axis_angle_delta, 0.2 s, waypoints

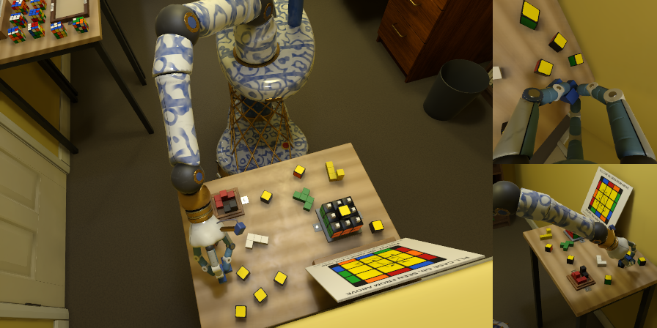R 763 -168 93, 69 14 -71, 52 -78 36, 16, tips 0 -17 147, 11 6 144, -15 10 147. Camera 899 -56 879, -47 -2 -88, 9 99 -7

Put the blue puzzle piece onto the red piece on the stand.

position: -1.7 2.1 0.9; rotation: 0.05 0.01 1.00 11.7; gripper: 0.1; thumb: 0.0 0.5 -0.2; index: 0.0 0.0 0.0; middle: 0.5 -0.6 -0.3
